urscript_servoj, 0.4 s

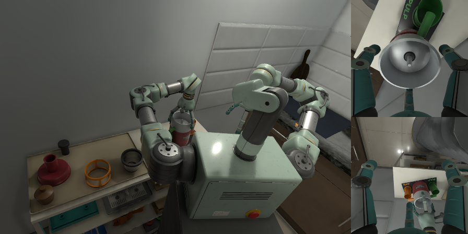R joints 111 40 -76 127 -105 127 137, 340 -162 1147, 0 0 -100, 0 100 0, 142, tips 0 -82 147, 71 41 147, -71 41 147. L joints 86 18 -80 86 -136 122 121, 537 58 983, 0 0 -100, -10 99 0, 135, tips 0 76 147, 65 -38 147, -65 -38 147. Torso joints 377. Base. Camera -342 305 1672, 78 -18 -60, -10 -98 17
servoj([1.9337, 0.7049, -1.3182, 2.2142, -1.8380, 2.2163, 2.3862]) # right
rq_move(0) # right
set_thumb([0.000, -0.082, 0.147]) # right
set_index([0.071, 0.041, 0.147]) # right
set_middle([-0.071, 0.041, 0.147]) # right
servoj([1.5064, 0.3118, -1.3991, 1.4929, -2.3814, 2.1228, 2.1130]) # left
rq_move(13) # left
set_thumb([0.000, 0.076, 0.147]) # left
set_index([0.065, -0.038, 0.147]) # left
set_middle([-0.065, -0.038, 0.147]) # left
set_torso([0.377])
set_base([0.000, 0.000, 0.0000])

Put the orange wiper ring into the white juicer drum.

servoj([1.5055, 0.3172, -1.3989, 1.4986, -2.3813, 2.1226, 2.1133]) # left
rq_move(14) # left
set_thumb([0.000, 0.075, 0.147]) # left
set_middle([-0.066, -0.038, 0.147]) # left
set_base([0.000, 0.000, -0.0003])
